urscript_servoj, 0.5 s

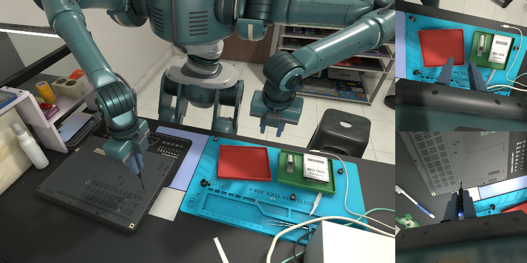R joints 108 -4 -132 72 -53 59 150, 496 21 136, -1 0 -100, -100 5 1, 10. L joints 115 76 -123 125 -80 90 -135, 298 325 178, -27 1 -96, 2 100 0, 31. Torso joints 412. Base. Camera 824 327 625, -69 -28 -67, -35 94 -3
servoj([1.8872, -0.0699, -2.3070, 1.2515, -0.9287, 1.0262, 2.6244]) # right
rq_move(232) # right
servoj([2.0001, 1.3231, -2.1511, 2.1731, -1.3878, 1.5705, -2.3569]) # left
rq_move(184) # left
set_torso([0.412])
set_base([0.000, 0.000, 0.0000])

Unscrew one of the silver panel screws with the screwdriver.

servoj([1.8421, -0.0936, -2.3136, 1.1894, -0.9327, 1.0289, 2.6032]) # right
rq_move(255) # right
servoj([1.9990, 1.3210, -2.1512, 2.1706, -1.3875, 1.5697, -2.3581]) # left
